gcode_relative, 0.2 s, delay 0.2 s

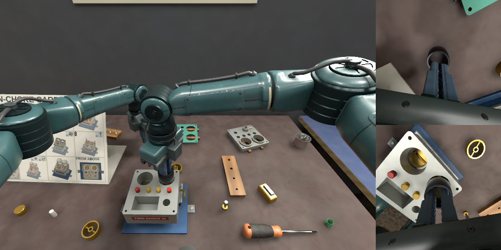R 411 60 141, 0 1 -100, 87 -50 0, 10. L 616 165 66, 0 -1 -100, -65 -76 0, 4. Base. Head 0 37. Camera 116 0 520, 80 0 -60, 0 -100 0

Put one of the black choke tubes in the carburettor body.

T1 G91 G1 X-0.2 Y0.5 Z-2.7 A0.0 B0.0 C0.0 S14.5
T2 G91 G1 X0.0 Y0.0 Z0.0 A0.0 B0.0 C0.0 S6.8
